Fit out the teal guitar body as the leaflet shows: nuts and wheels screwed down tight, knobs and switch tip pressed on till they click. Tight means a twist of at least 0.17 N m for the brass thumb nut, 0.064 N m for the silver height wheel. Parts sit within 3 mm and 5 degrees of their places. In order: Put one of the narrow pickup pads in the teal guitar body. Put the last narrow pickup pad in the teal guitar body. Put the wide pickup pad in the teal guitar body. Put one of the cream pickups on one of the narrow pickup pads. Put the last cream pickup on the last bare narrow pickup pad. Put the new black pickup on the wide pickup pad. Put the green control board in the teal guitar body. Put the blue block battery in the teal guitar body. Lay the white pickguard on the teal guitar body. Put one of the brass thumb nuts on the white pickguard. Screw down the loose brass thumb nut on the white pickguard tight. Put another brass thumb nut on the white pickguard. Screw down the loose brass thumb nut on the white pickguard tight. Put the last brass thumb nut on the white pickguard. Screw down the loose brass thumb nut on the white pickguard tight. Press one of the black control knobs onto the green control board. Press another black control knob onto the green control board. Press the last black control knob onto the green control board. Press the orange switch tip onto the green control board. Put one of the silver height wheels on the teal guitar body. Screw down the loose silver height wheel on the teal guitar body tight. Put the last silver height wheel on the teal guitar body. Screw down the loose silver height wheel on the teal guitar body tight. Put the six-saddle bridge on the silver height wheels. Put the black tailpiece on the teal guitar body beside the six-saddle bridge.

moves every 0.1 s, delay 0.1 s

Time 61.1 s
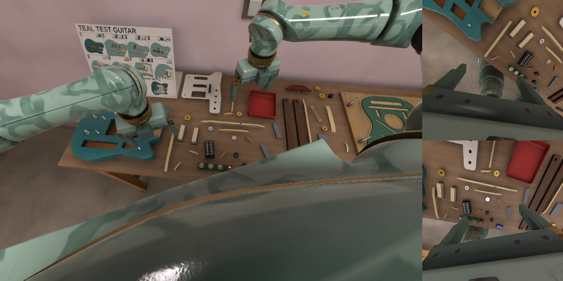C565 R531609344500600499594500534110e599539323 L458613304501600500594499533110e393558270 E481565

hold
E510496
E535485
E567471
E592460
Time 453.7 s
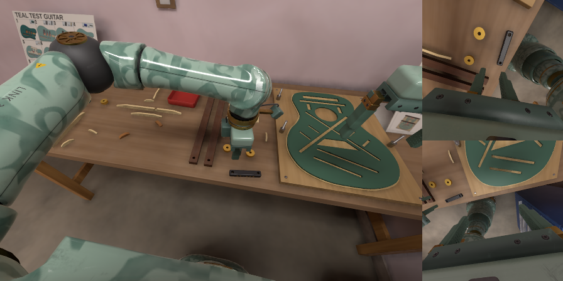C553 R579562300499600499599500484110e631522251 L517601318500600499498499400031e447535317 E510552

B497478500
B498484500
B499489500
hold
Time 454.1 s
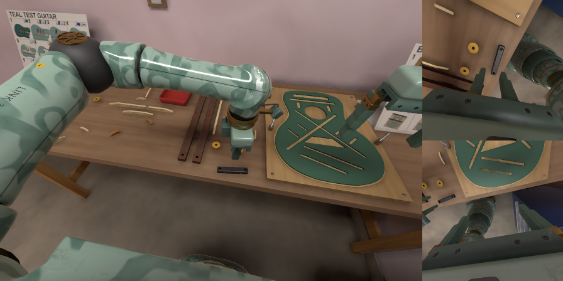C552 R579562300499600499599500484110e630522252 L517601318500600500498500400031e445535318 E510552

hold
hold
hold
hold
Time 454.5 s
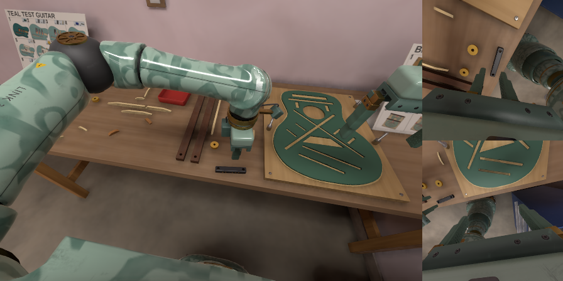C553 R579562300500600499599500484110e631522251 L518601318500600499498499400031e446535318 E510552

L499512496500501500500
L497526492
L497537491501502500500
L498540494
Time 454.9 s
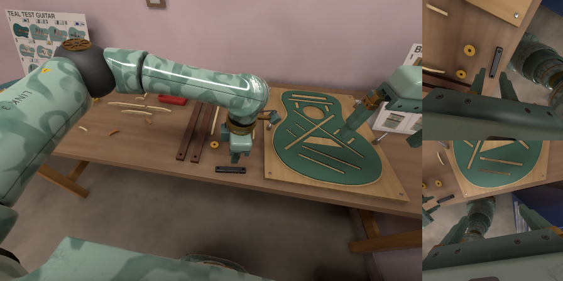C553 R579562300500600499599500484110e630522252 L517606316500600499498499400031e445538318 E510552

L499536496
L499527499
L499515500
hold
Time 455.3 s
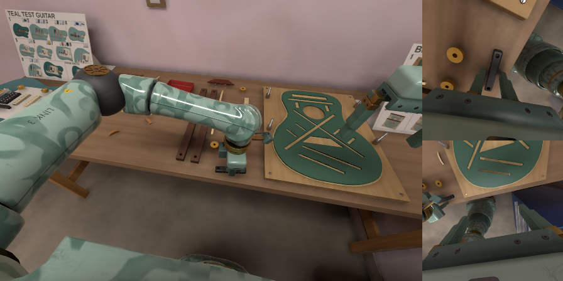C553 R579562300500600499599500484110e630522252 L517621314500600500496500400031e446548317 E510552

hold
L500499499
L500499499500501500469
hold
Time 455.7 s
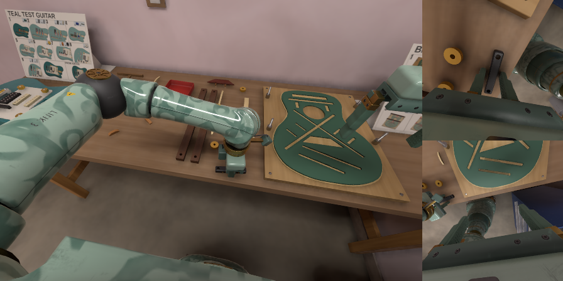C553 R579562300500600499599500484110e630522252 L517623314500600500496500400031e446549317 E510552

hold
hold
L500497500
L500485500
L498471500500498500500
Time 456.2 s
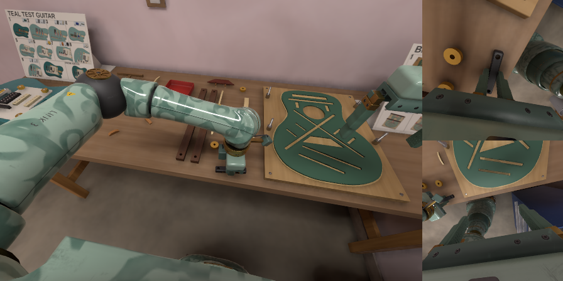C553 R579562300500600499599500484110e630522252 L517622314500600500495500400018e446549317 E510552

L491458502500490500500
L481453505500482500500
L469461509499474500500
L460475512499469500500
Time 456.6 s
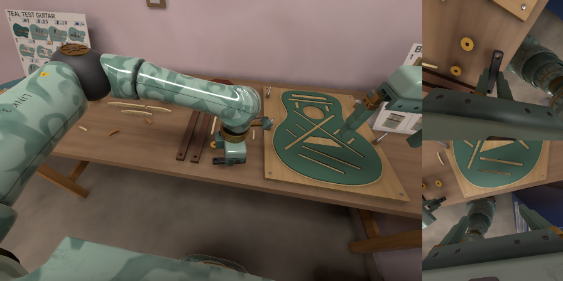C553 R579562300500600499599500484110e630522252 L513607316500600501509501400018e441537318 E510552

L456487514499467500500
L456495514499468500500
L456499513500468501500
L456500513500467501500
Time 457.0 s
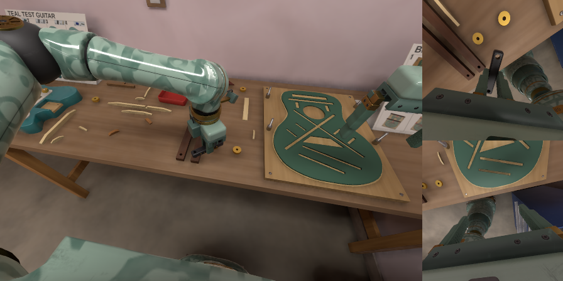C553 R579562300500600499599500484110e630522251 L495600321501600500552499415018e424529316 E510552

L456499514500468500500
L455500514500468500500
L453500514500468500500
L453500514499470500500
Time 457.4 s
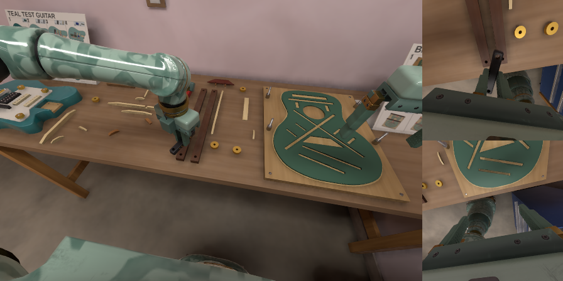C553 R579562300500600499599500484110e630522251 L476600327501600500586499449018e407526310 E510552

L461499512499477500500
L471499509500485501500
L485500504
hold
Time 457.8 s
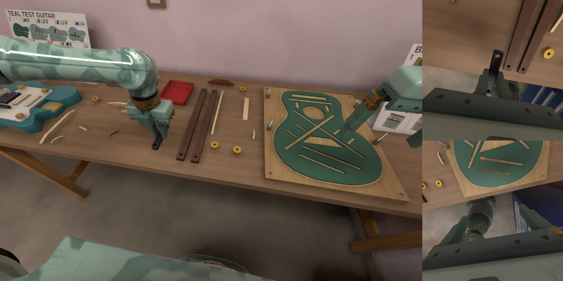C553 R579562300500600499599500484110e631522251 L459600332501600500598499482018e395526302 E510552

L500499500500500500500
hold
hold
B500502500
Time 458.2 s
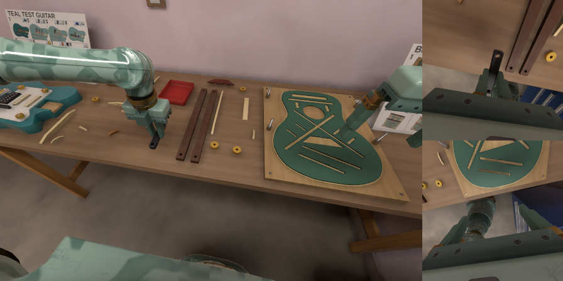C553 R579562300500600499599500484110e630522252 L458600333501600500599499483018e394526302 E510552

B501507500
B502512500
B502517500
B503522500
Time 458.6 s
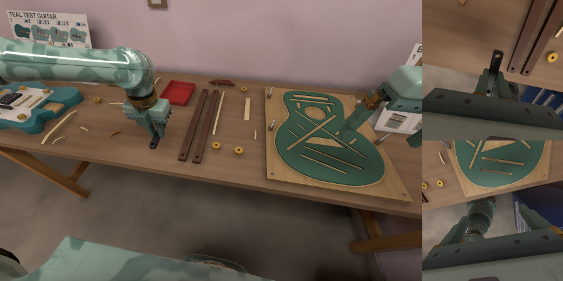C552 R579562300500600499599500484110e630522252 L458600333500600500599500483018e394526302 E510552

B504527500
B505531500
B505536500
B505540500
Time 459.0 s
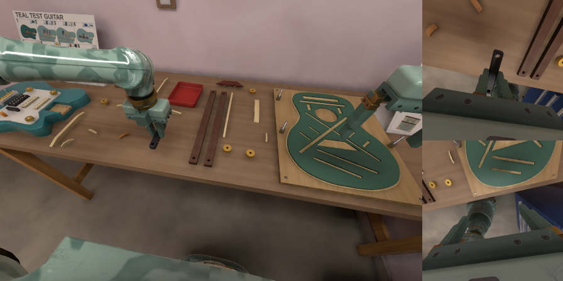C553 R579562300500600499599500484110e630522252 L458600333500600500599499483018e394526302 E510552

B506544500
B507548500
B508552500
B508555500
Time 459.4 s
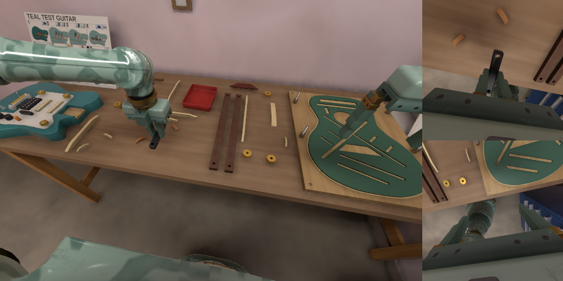C552 R579562300500600499599500484110e630522252 L458600333501600500599499483018e394526302 E510552

B508558500
B508561500
B509563500
B510566500
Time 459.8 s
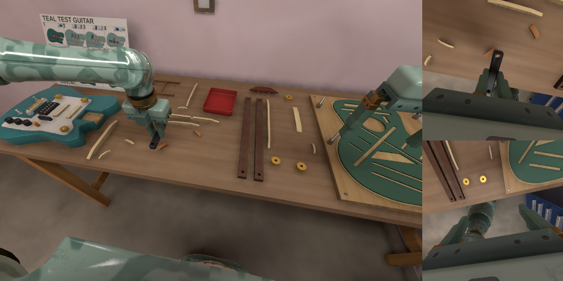C553 R579562300500600499599500484110e630522252 L458600333501600500599499483018e394526302 E510552

B510566500
B509568500
B509569500
B510571500
